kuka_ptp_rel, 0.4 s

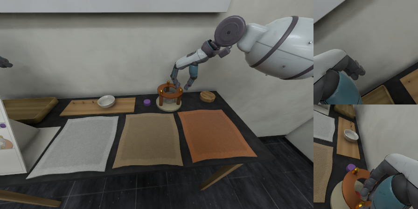R joints 125 60 -76 113 99 -65 -8, 694 -170 140, 1 0 -100, 49 87 0, 22, tips 22 37 153, 30 79 154, 6 79 155. L joints 79 69 0 105 71 -101 15, 658 557 259, 0 0 -100, -100 0 0, 119, tips 21 13 152, 30 -130 154, 6 -130 154. Torso joints 278. Base. Head -5 42. Camera 261 -8 414, 74 -6 -67, -9 -100 0

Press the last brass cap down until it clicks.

R: PTP_REL {A1 -0.38, A2 0.17, A3 -0.07, A4 0.18, A5 -0.25, A6 0.32, A7 -0.09}
